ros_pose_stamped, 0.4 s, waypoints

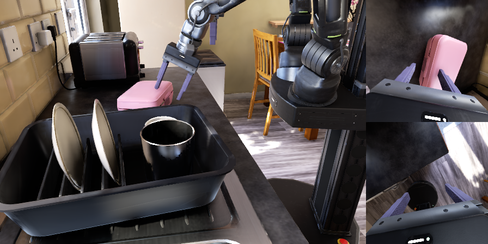R 433 -198 158, 0 0 -100, 0 -100 0, 110. L 550 288 75, 41 -3 -91, 91 -8 41, 70. Camera 365 1152 382, 14 -89 -43, -99 -15 -2
right_pose: {position: {x: 0.4334, y: -0.1980, z: 0.1576}, orientation: {x: 1.000, y: 0.000, z: -0.001, w: 0.000}}
right_gripper: {position: 0.1100}
left_pose: {position: {x: 0.5502, y: 0.2877, z: 0.0754}, orientation: {x: 0.720, y: 0.661, z: 0.144, w: 0.153}}
left_gripper: {position: 0.0704}

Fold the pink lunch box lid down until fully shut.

right_pose: {position: {x: 0.4323, y: -0.1980, z: 0.1581}, orientation: {x: 1.000, y: 0.000, z: 0.000, w: 0.000}}
left_pose: {position: {x: 0.5467, y: 0.2880, z: 0.0573}, orientation: {x: 0.721, y: 0.661, z: 0.142, w: 0.151}}
left_gripper: {position: 0.0700}
